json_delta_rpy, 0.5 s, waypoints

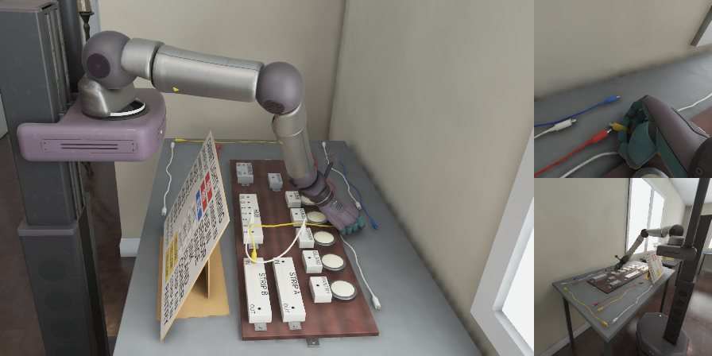R 655 93 798, 32 43 -85, 71 -70 -9, 0, tips 18 35 106, 19 56 108, 7 43 67, -10 41 60, -21 40 54. Base. Camera 259 -981 1510, 12 88 -46, 99 -11 6

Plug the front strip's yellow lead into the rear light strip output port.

{"arm": {"position": {"x": 2.0, "y": -22.2, "z": 20.6}, "rotation": {"roll": 5.6, "pitch": 2.0, "yaw": -0.7}, "thumb": {"thumb_x": 0.0, "thumb_y": 7.0, "thumb_z": -3.0}, "index": {"index_x": 1.0, "index_y": -6.5, "index_z": -3.1}, "middle": {"middle_x": 0.0, "middle_y": 0.5, "middle_z": -3.8}, "ring": {"ring_x": -0.5, "ring_y": 1.1, "ring_z": -3.0}, "little": {"little_x": 0.0, "little_y": 0.9, "little_z": -1.7}}}
